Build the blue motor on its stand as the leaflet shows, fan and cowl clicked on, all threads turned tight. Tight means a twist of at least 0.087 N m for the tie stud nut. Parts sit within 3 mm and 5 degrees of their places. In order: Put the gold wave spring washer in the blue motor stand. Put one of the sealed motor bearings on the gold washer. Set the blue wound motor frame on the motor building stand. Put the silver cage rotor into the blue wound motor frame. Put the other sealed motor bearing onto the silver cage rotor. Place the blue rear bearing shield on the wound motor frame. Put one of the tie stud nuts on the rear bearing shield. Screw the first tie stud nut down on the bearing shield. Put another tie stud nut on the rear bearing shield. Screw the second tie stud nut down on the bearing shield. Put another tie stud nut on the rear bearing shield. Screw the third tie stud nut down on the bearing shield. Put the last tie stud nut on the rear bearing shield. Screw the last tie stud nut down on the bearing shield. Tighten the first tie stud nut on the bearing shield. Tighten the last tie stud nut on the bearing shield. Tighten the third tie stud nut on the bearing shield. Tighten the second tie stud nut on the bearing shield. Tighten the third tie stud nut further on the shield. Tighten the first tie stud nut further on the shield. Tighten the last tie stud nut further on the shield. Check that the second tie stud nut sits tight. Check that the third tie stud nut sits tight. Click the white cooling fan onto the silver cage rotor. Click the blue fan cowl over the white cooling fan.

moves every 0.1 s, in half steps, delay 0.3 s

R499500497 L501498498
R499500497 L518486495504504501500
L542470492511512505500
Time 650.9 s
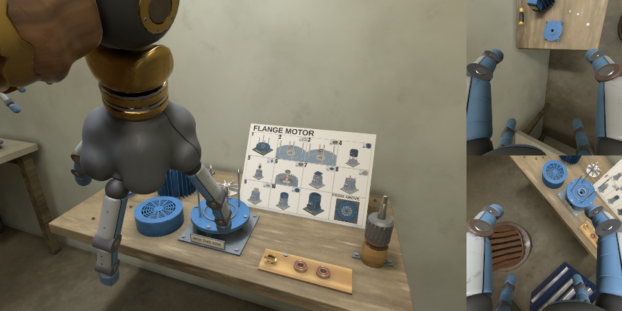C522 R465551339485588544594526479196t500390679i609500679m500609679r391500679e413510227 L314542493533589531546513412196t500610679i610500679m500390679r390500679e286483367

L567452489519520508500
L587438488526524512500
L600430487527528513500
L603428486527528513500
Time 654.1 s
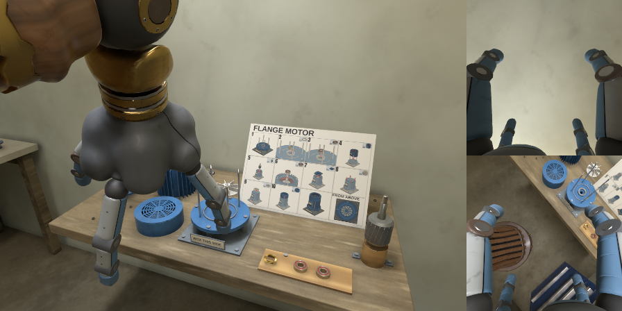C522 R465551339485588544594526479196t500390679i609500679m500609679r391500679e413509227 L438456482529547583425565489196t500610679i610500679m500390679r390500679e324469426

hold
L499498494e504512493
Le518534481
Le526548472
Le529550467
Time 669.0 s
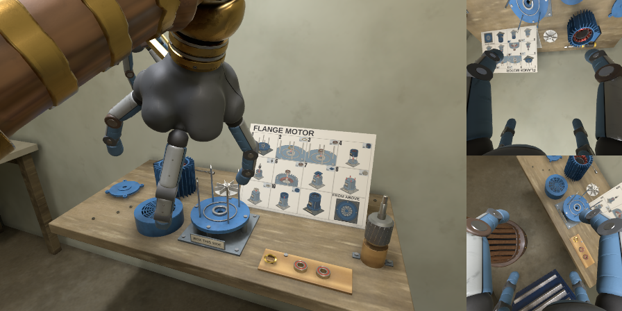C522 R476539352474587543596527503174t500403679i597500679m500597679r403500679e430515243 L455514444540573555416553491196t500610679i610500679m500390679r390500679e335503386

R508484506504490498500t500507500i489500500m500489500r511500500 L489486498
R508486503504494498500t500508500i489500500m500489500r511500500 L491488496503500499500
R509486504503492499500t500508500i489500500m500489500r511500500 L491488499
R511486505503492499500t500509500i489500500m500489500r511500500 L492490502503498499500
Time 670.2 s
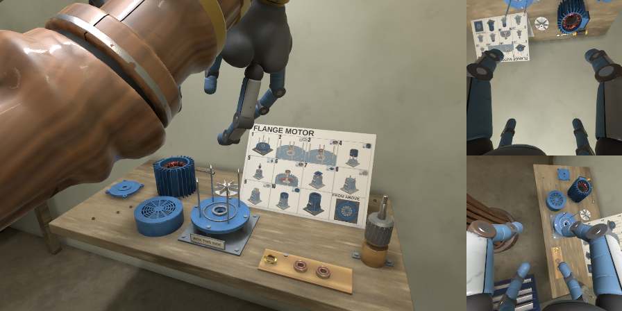C522 R489524364464585539591522536105t500434679i559500679m500559679r441500679e454514266 L445502449541568561417555494196t500610679i610500679m500390679r390500679e324499388

R513482502503486495500t500503499i496500499m500496499r504500499e546490499 L490486501
R513478502505484496500t500513497i488500496m500488496r512500496e550488497 L487484501503498499500
R512478501505484496500t500496502i513500503m500513503r487500503e549488499 L487484501503498499500
R513478502505484496500e547488502 L488484499503500499500
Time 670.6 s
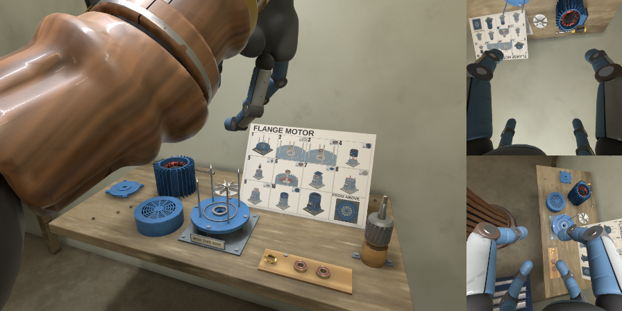C522 R491521366463585538588519543076t500448677i543500676m500543676r457500676e460513267 L443500450541567562417556495196t500610679i610500679m500390679r390500679e322498389

R513478502505486496500e547488502 L488484499503500499500
R513478502503486495500e545486501 L487484501503500499500
R513476502504484493500e545484501 L489484502503500499500
R513476502506484494500e544482503 L489484502504498501500
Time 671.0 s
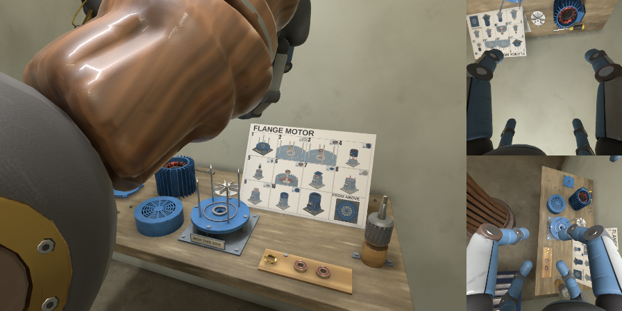C522 R494516367462585537583514554087t500446679i552500678m500552678r448500678e470510267 L440496451541565564417556496196t500610679i610500679m500390679r390500679e320497389

R517472499507478493500e555478500 L482480502506498499500
R523450491511458483500e593460490 L468462508507498497500
R528430480514440476500e623440481 L458448513509498497500
R526426460513430470500e632426467 L456448512511500498500e453462524
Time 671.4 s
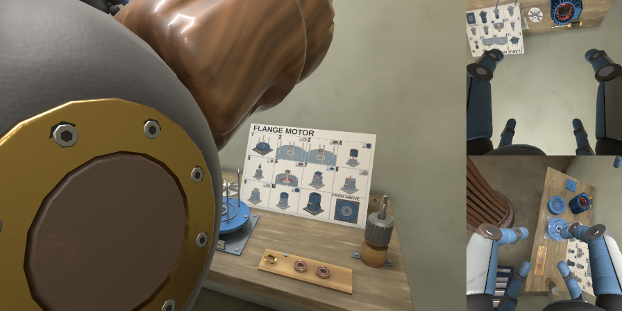C522 R497512368461585535576509564090t500445679i555500679m500555679r445500679e479507267 L438493452541564566417556497196t500610679i610500679m500390679r390500679e318496389

R516428443513426466500e625420456 L462454511510500499500e443440546
R505434427509424465500e614414444 L475470505e462454540
R494440415506424466500e603408439 L491488499e491482518
R489448404502426465500e595402433 Le503498507
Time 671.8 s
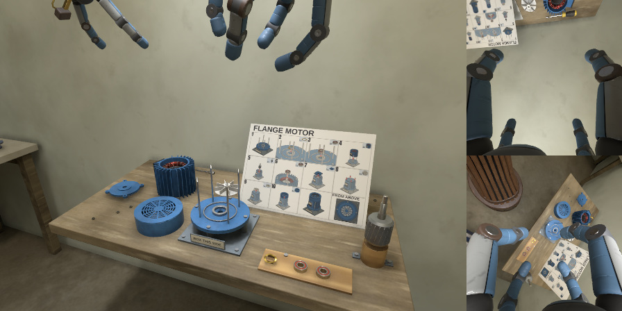C522 R503498362465590526540489591090t500445679i555500679m500555679r445500679e502496262 L429483455541558570418558500196t500610679i610500679m500390679r390500679e310491390

R483452395497426465500e586396435
R478458392492428468500e576392440
R474464394490434472500e565392445
R476472412488446478500e557392454
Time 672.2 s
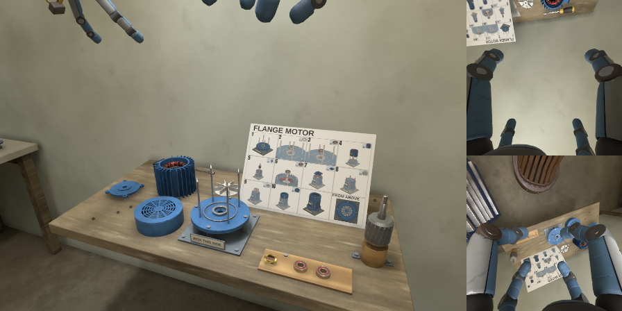C522 R502486343481597514482483597090t500445679i555500679m500555679r445500679e524477248 L427481456541557571418558501196t500610679i610500679m500390679r390500679e305485395

R481480435489462483500e549394465
R488488463493480493500e529428481
R494496487e511474495
R498498499499498502500
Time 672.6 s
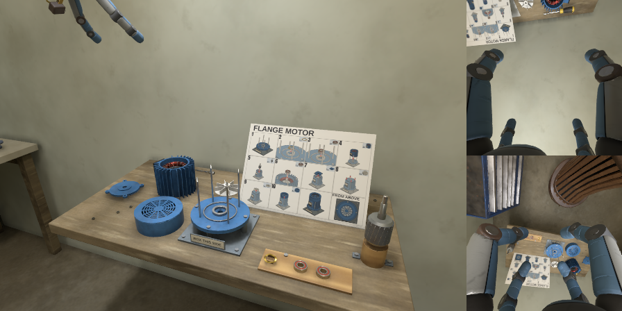C522 R498480323498600502439497579090t500445679i555500679m500555679r445500679e539454236 L427481456541557571418558501196t500610679i610500679m500390679r390500679e305485395

hold
hold
B504498505
B512495514
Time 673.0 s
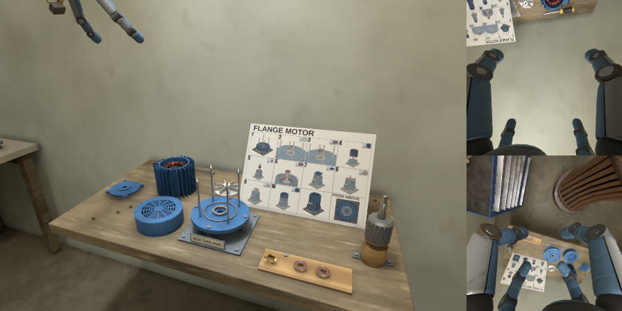C522 R498479320500600500434500576090t500445679i555500679m500555679r445500679e542445233 L428481456541557571418558501196t500610679i610500679m500390679r390500679e305485395

B521491526
B529488536
B536486544
B542484550
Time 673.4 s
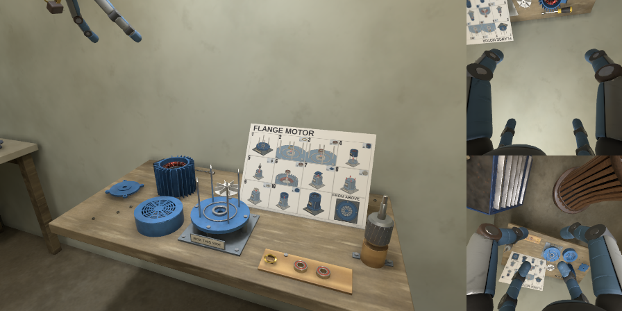C522 R499478323500600500432500574090t500445679i555500679m500555679r445500679e546445237 L425480458539557572419558498196t500610679i610500679m500390679r390500679e305485394

B546482556
B547482559
B547482559
B546483557
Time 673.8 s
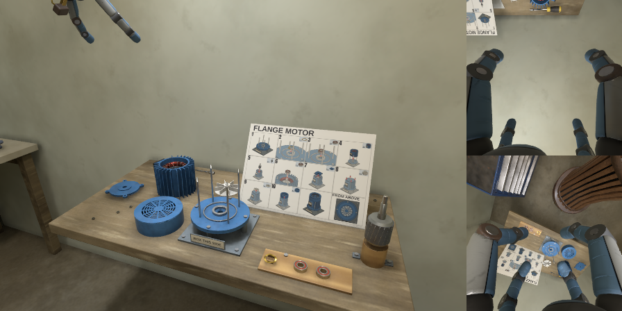C522 R510479346500600500423500564090t500445679i555500679m500555679r445500679e565445263 L418481469529557577419558487196t500610679i610500679m500390679r390500679e307485389

B543484553
B538486547
B531487539
B524490530
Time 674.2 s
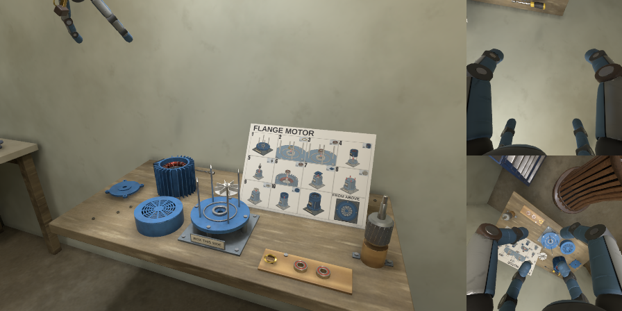C522 R517479375500600500413500549090t500445679i555500679m500555679r445500679e587445304 L405481479515557581423558473196t500610679i610500679m500390679r390500679e310485381

B515494520
B507497509
hold
hold
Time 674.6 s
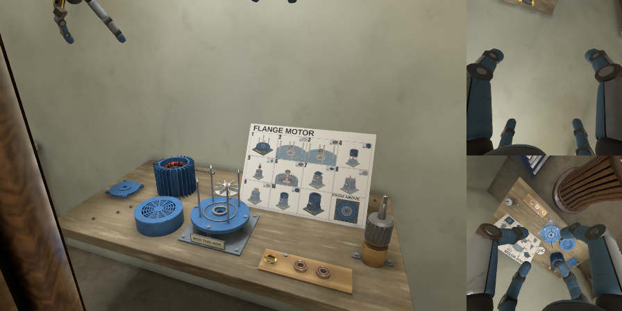C522 R519479394500600500408500539090t500445679i555500679m500555679r445500679e597445333 L397481486506557582426558465196t500610679i610500679m500390679r390500679e312485376

hold
hold
hold
hold
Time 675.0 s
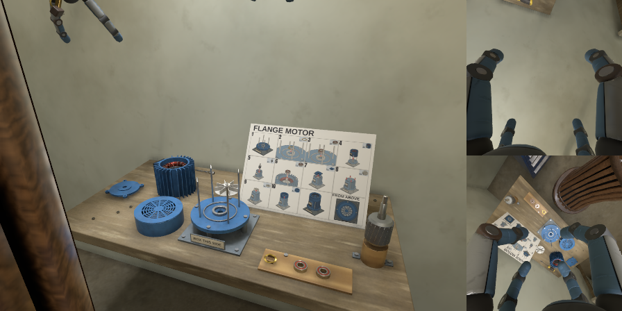C522 R518479394500600500408500538090t500445679i555500679m500555679r445500679e598445337 L395480485505557582427558464196t500610679i610500679m500390679r390500679e312485376

hold
hold
hold
R499500494 L499500494
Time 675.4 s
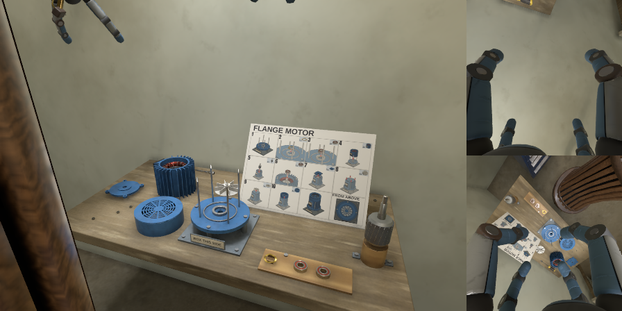C522 R519479395500600500408500538090t500445679i555500679m500555679r445500679e598445337 L396481486505557582427558464196t500610679i610500679m500390679r390500679e313485376

R499506497e499506502 L499506497e503508507
R500514500e501514503 L500514500e503516507
R500520500e499522502 L500520500e503524507
R501526498e499528502 L501526498e502530504
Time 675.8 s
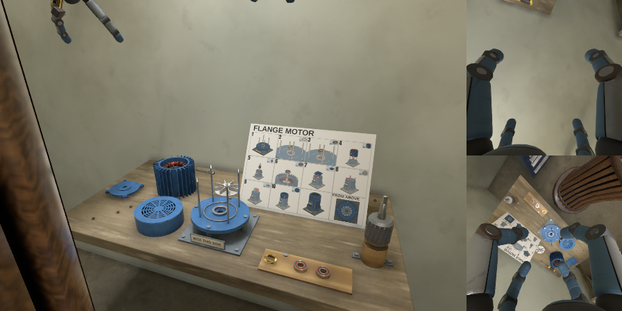C522 R519479394500600500408500538090t500445679i555500679m500555679r445500679e598445337 L395481485505557582427558464196t500610679i610500679m500390679r390500679e313485376

R499534497e500536500 L501534496e502536504
R499542494e500542500 L499540494e501540503
R499548494e498546499 L498546496e502544501
R499552497e498550496 L499552497e502546497
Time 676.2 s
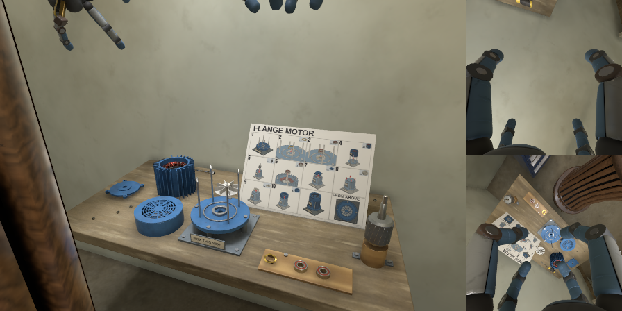C522 R519485395500600500408500538090t500445679i555500679m500555679r445500679e598449337 L396487486505557582427558464196t500610679i610500679m500390679r390500679e313490376

R501546498e498546499 L499546497e503544499
R501540498e500540500 L499540497e502542504
R499538497e501538503 L499538497e503542507
R499542497e499542502 L499542497e502542504
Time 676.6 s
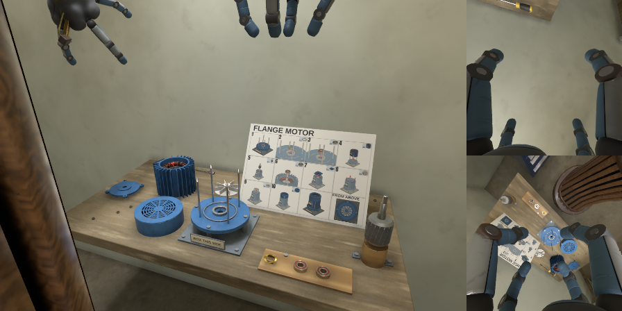C522 R519496395500600500408500538090t500445679i555500679m500555679r445500679e598459337 L396498486505557582427558464196t500610679i610500679m500390679r390500679e313499375

R499540497e499542502 L499538497e501542506
R499538497e500542500 L499538497e501542506
R499538497e501540503 L499538497e503542507
R499540497e500542500 L499540497e502544504
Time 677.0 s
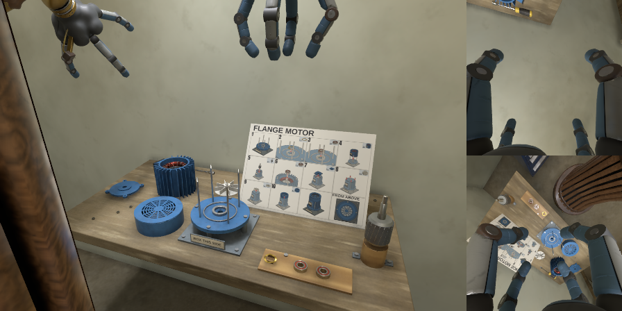C522 R519505395500600500408500538090t500445679i555500679m500555679r445500679e598469337 L396507486505557582427558464196t500610679i610500679m500390679r390500679e313508375

R499540497e500540500 L499540497e502542504
R499542497e500542500 L499542497e502542504
R499540497e500542500 L499540497e502542504
R499538497e499540502 L499538497e502542504
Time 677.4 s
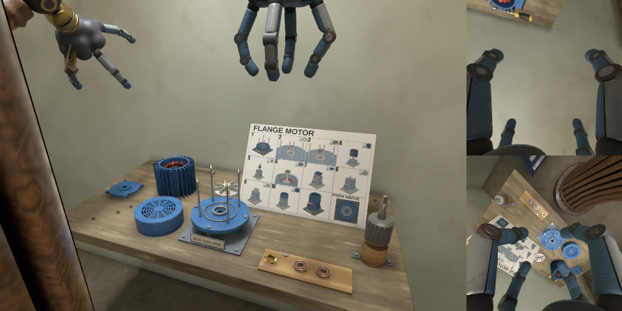C522 R519514395500600500408500538090t500445679i555500679m500555679r445500679e598478337 L396516486505557582427558464196t500610679i610500679m500390679r390500679e313517375

R499536497e499538502 L501536496e501540506
R501540498e500542500 L501540496e502542504
R501540498e500542500 L499540497e502542504
R501542496e500542500 L498540499e502542504
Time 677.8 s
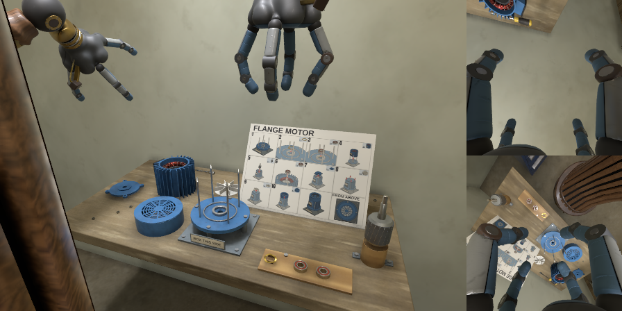C522 R519523395500600500408500538090t500445679i555500679m500555679r445500679e598487337 L396525486505557582427558464196t500610679i610500679m500390679r390500679e313526375

R499538497e500540500 L499538497e501542506
R499540497e499540502 L499538497e502542504
R499540497e500540500 L499540497e502542504
R499540497e500542500 L499540497e502542504
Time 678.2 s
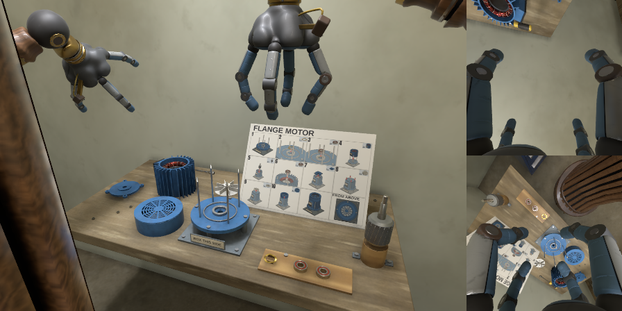C522 R519532395500600500408500538090t500445679i555500679m500555679r445500679e598496337 L396534486505557582427558464196t500610679i610500679m500390679r390500679e313535375

R499540497e499542502 L499540497e502542504
R499538497e499540502 L501538498e503542507
R499540497e499540502 L499538497e501542506
R499542497e500542500 L499540497e502542504
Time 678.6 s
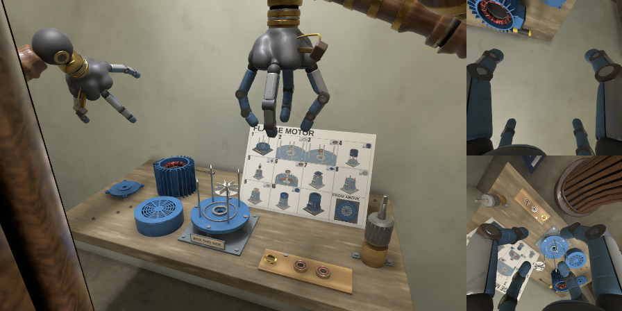C522 R519541395500600500408500538090t500445679i555500679m500555679r445500679e598505337 L396543485505557582427558464196t500610679i610500679m500390679r390500679e313544375

R499540497e500542500 L499540497e502542504
R501538498e500540500 L499540497e502542504
R501540498e499542502 L499540497e502542504
R499538497e501540503 L499536497e503542507
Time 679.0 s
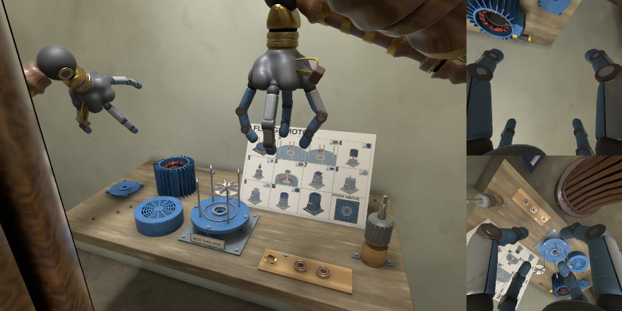C522 R519550395500600500408500538090t500445679i555500679m500555679r445500679e598514337 L396552486505557582427558464196t500610679i610500679m500390679r390500679e313553375

R499532497e501536506 L499530497e502542511
R499524497e501528506 L501524498e502534511
R499516497e501518503 L501516498e503522507
R499508497e499510502 L499506497e502510504
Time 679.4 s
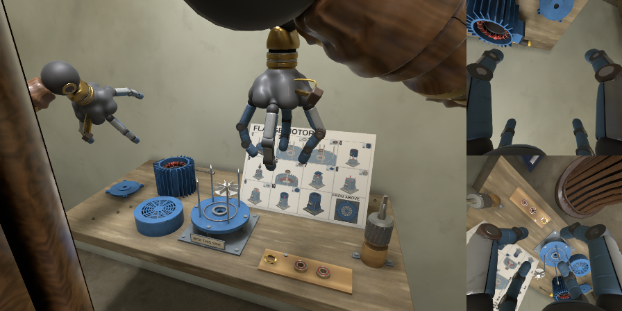C522 R519558395500600500408500538090t500445679i555500679m500555679r445500679e598523337 L395560485505557582427558464196t500610679i610500679m500390679r390500679e313562375

L499502497e502502501
hold
hold
hold
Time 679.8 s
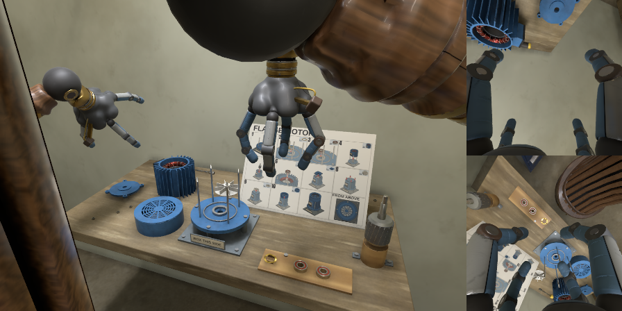C522 R519561395500600500408500538090t500445679i555500679m500555679r445500679e598527337 L396563485505557582427558464196t500610679i610500679m500390679r390500679e313568377

hold
R494520508500498500500t500506500i495500500m500495500r505500500e508474506
R488546518t500511500i489500500m500489500r511500500e517448511
R490574515t500512500i488500500m500488500r512500500e519440503
R497596505t500512500i488500500m500488500r512500500e514466490
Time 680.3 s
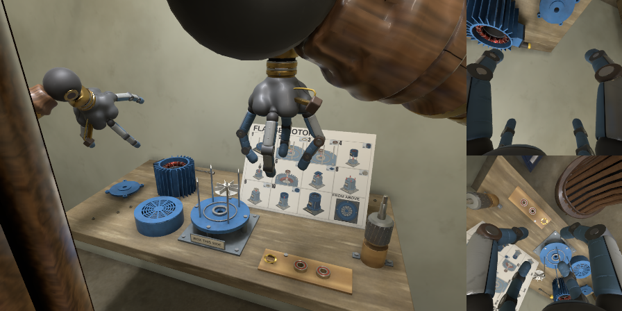C522 R519561395500600500408500538090t500445679i555500679m500555679r445500679e598527337 L396563486505557582427558464196t500610679i610500679m500390679r390500679e313567376

R501612498t500507500i489500500m500489500r511500500e500516478
R501622498t500510496i486500495m500486495r514500495e490550475 L501498496
R499624497t500502500i499500500m500499500r501500500
R499624497t500501500i498500500m500498500r502500500
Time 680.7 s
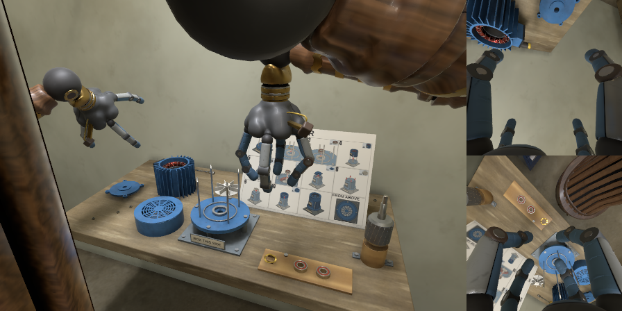C522 R517577398500600499407501537065t500459679i543500679m500543679r457500679e601517338 L395563486505557582427558464196t500610679i610500679m500390679r390500679e313567376

R499614497t500512495i481500492m500481492r519500492
R501600498t500500501i501500501m500501501r499500501
R501576498t500505499i493500498m500493498r507500498e482546481
R499554497t500494504i510500505m500510505r490500505e483540482
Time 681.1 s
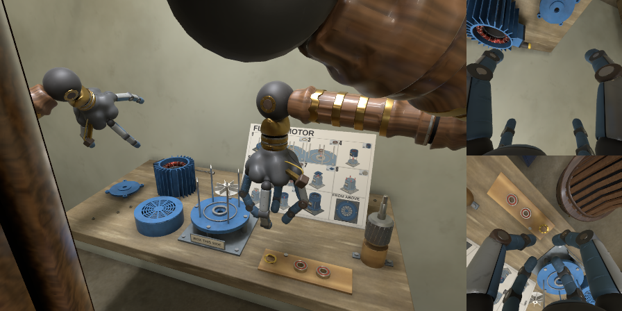C522 R517604398500600499407500537052t500464678i535500678m500535678r465500678e598529333 L396563485505557582427558464196t500610679i610500679m500390679r390500679e313568376

R499528497i506500503m500506503r494500503e489522491
hold
hold
R499498497t500499500
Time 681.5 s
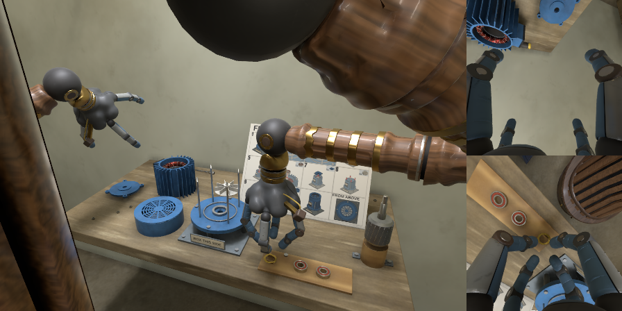C522 R517621398500600499407500538039t500469677i528500676m500528676r472500676e595538329 L396563485505557582427558464196t500610679i610500679m500390679r390500679e313567376

hold
hold
hold
R499498497
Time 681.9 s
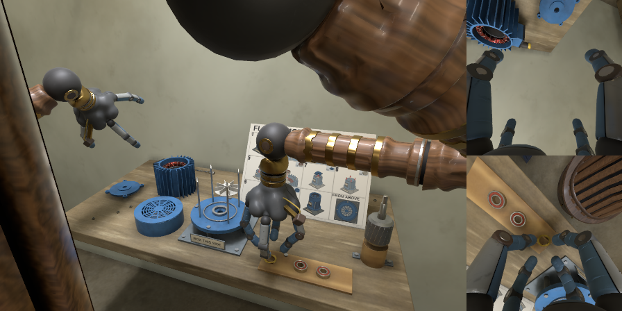C522 R517622398500600500407500538049t500466679i534500679m500534679r466500679e594539329 L396563486505557582427558464196t500610679i610500679m500390679r390500679e313567376

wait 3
R501516498500498500500
R501534498
R501542498
R499538497501500498500
R499528497
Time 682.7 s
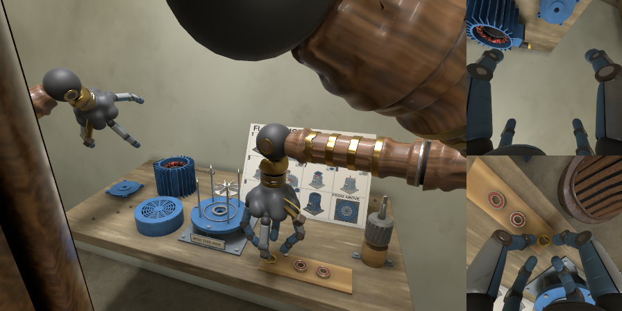C522 R517624398500600500407500537050t500465679i534500679m500534679r466500679e594539329 L396563485505557582427558464196t500610679i610500679m500390679r390500679e313567376

R499518497
R501508498
hold
hold
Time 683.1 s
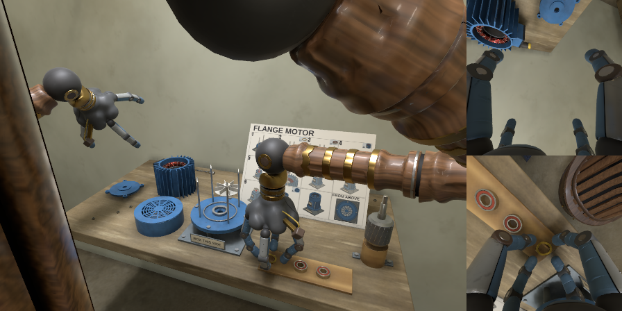C522 R518632398500600500407500537050t500465679i534500679m500534679r466500679e593542328 L396563485505557582427558464196t500610679i610500679m500390679r390500679e313567376

R499502497
R499504497
Ri501500500
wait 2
R501500498
R501498498r499500500
R498496499
R498496499
hold
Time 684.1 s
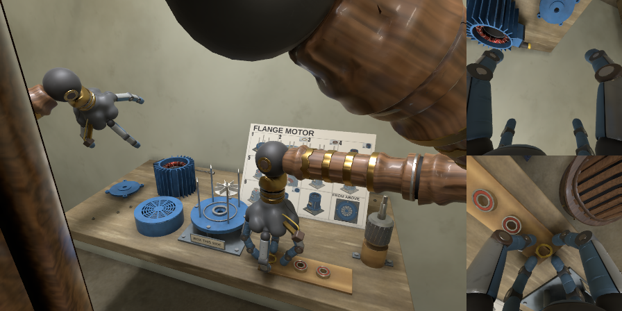C522 R518633398501600500407501537049t500465679i534500679m500534679r466500679e592543328 L396563485505557582427558464196t500610679i610500679m500390679r390500679e313567376

hold
Rt500505500i496500500m500495500r505500500
hold
Rt500505500i495500500m500495500r505500500
Rt500505500i495500500m500494500r505500500
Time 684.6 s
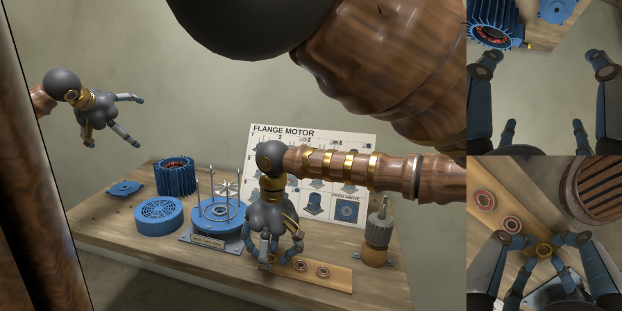C522 R518632398500600500407500537049t500465679i535500679m500534679r465500679e592543328 L396563485505557582427558464196t500610679i610500679m500390679r390500679e313567376

Rt500505500i495500500m500495500r505500500
Rt500505500i495500500m500494500r505500500
Rt500505500i495500500m500494500r505500500
Rt500501500i495500500m500499500r505500500
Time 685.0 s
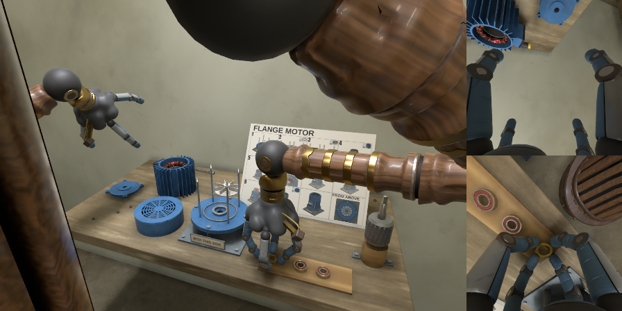C522 R518632398500600500407500537036t500472679i529500679m500528679r471500679e592543328 L396563485505557582427558464196t500610679i610500679m500390679r390500679e313567376

Rt500500499i495500500r501500499
Rt500505498i496500498m500493497r505500498
Rt500506498i496500497m500492497r506500497
hold
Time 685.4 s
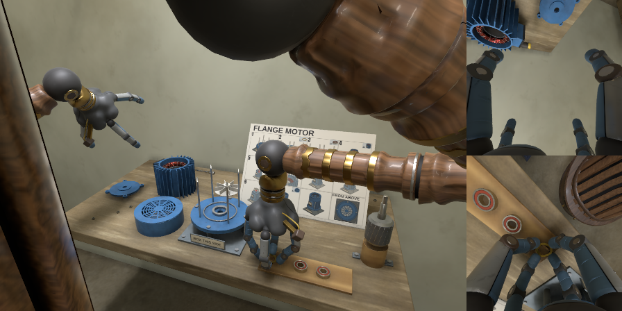C522 R518632398500600500407500537032t500475680i525500680m500526680r475500680e592543328 L396563485505557582427558464196t500610679i610500679m500390679r390500679e313567376

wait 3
R499476497
R499450497
R501420498i497500499m500496498
R498398499m500498499
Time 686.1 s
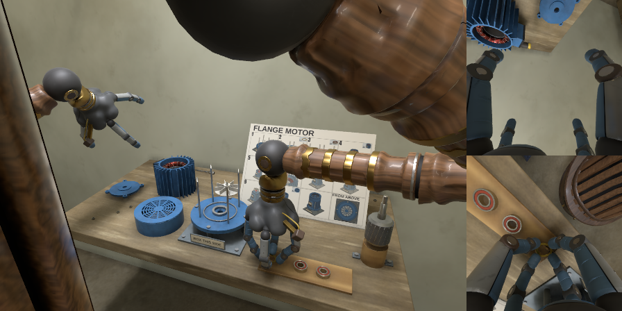C522 R518632398500600500407500537028t500476679i524500678m500524680r475500679e592543328 L396563485505557582427558464196t500610679i610500679m500390679r390500679e313567376

R499406497t500503501i499500502m500498502r501500502
R499452497i499500502m500499502
Rt500503501i498500501m500498501r502500501
Rt500504500i496500500m500495500r505500500
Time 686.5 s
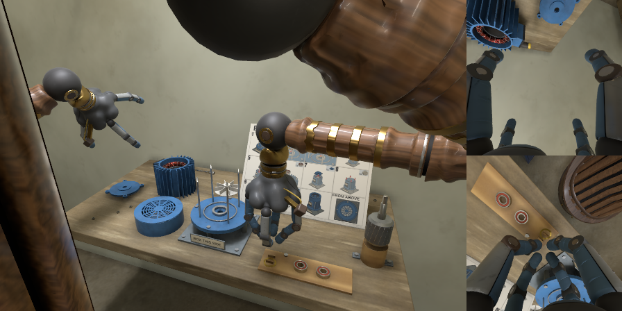C522 R517613398500600501407500537018t500481678i520500677m500518677r480500677e596537329 L396563485505557582427558464196t500610679i610500679m500390679r390500679e313567376

R499498497t500505500i495500500m500495500r505500500
Rt500505500m500495500r505500500
Rt500505500i495500500m500494500r506500500
Rt500505500i495500500m500494500r506500500
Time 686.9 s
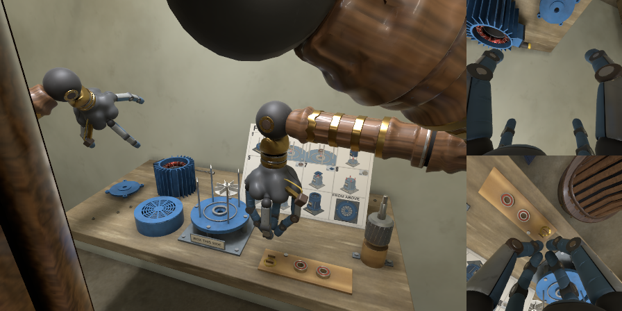C522 R518610398500600500407500537010t500485679i518500679m500515679r483500679e597534330 L396563486505557582427558464196t500610679i610500679m500390679r390500679e313567376

Rt500505500i495500500m500494500r506500500
Rt500500501i502500502m500500501r499500502
Rt500480507i533500509m500517506r468500509
Rt500439509i587500503m500556508r420500504
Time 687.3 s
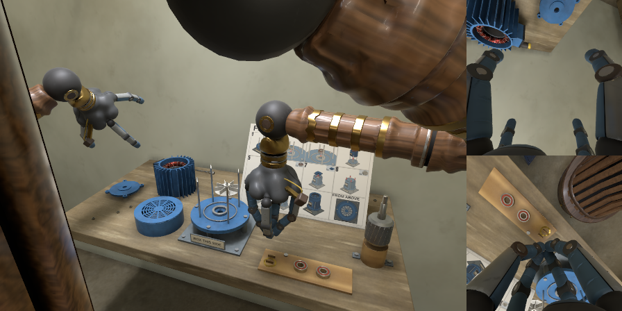C522 R518610397500600500407500537002t500490680i514500680m500511681r487500681e597534330 L396563485505557582427558464196t500610679i610500679m500390679r390500679e313567376

Rt500420502i612500484m500584501r392500487
Rt500428492i590500475m500578493r400500470
Rt500458490i554500473r443500474
Rt500480493m500524492r474500482
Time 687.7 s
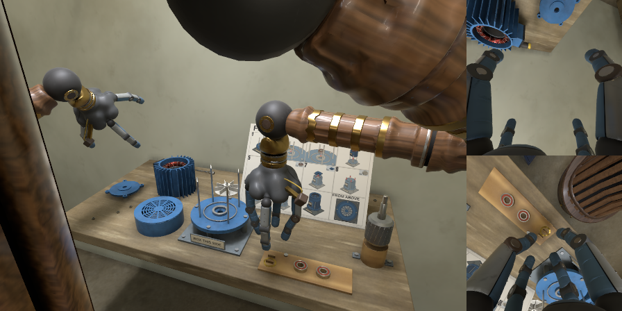C522 R518610397500600500407500537074t500450690i568500690m500543689r437500691e597534330 L396563485505557582427558464196t500610679i610500679m500390679r390500679e313567376

Rt500492497i513500490m500510496r491500493
hold
Rr492500494
hold
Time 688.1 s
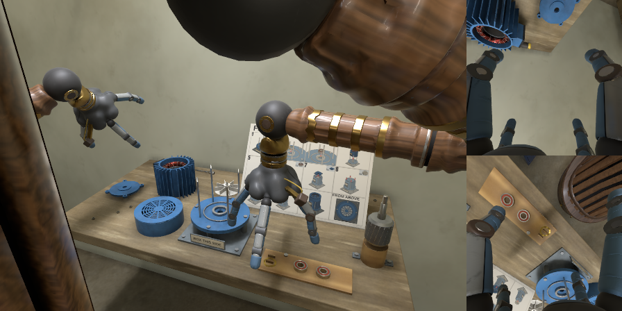C522 R518610397500600500407500537195t500392680i641500662m500607680r364500666e597534330 L396563485505557582427558464196t500610679i610500679m500390679r390500679e313567376

R501502498500502500500t500510500m500495500r496500496
R501506498500508500500t500513500m500489500
R499510497500512500500t500511500m500489500
R499512497500512500500t500507499m500490499
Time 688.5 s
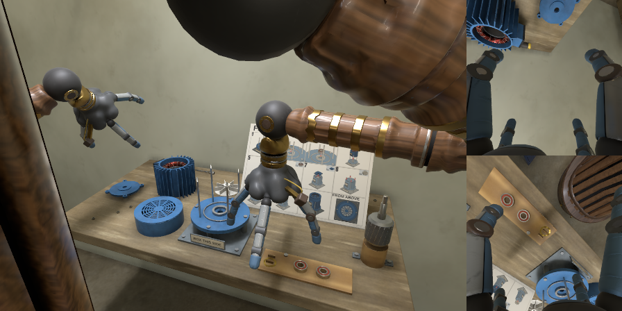C522 R518610397500600500407500537196t500390679i646500658m500609679r356500659e597534330 L396563485505557582427558464196t500610679i610500679m500390679r390500679e313567376

R499512497500512500500t500505500m500490500
R499512497502512501500t500505500m500489500
R499512497502512501500t500506500m500489500
R501514496500514500500t500507500m500489500
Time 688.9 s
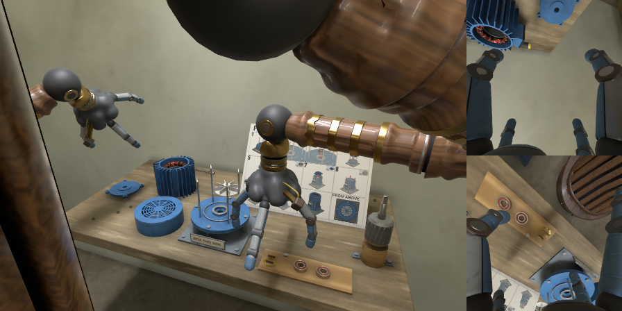C522 R518612397500600500410500545171t500405679i646500658m500595679r354500657e596537329 L396563485505557582427558464196t500610679i610500679m500390679r390500679e313567376

R499516497500516500500t500507500m500489500
R499516497500516500500t500507500m500489500
R499516497500518500500t500508500m500489500
R499516497501518498500t500508500m500488500
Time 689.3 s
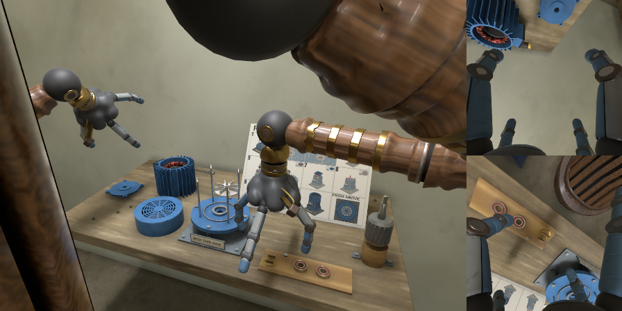C522 R518616397500600500416500554149t500413679i646500658m500581679r354500657e594540327 L396563485505557582427558464196t500610679i610500679m500390679r390500679e313567376

R498516496501516498500t500508500m500488500
R499516494500516500500t500508500m500488500
R501514496500514500500t500508500m500488500
R499512497500512500500t500511500m500488500
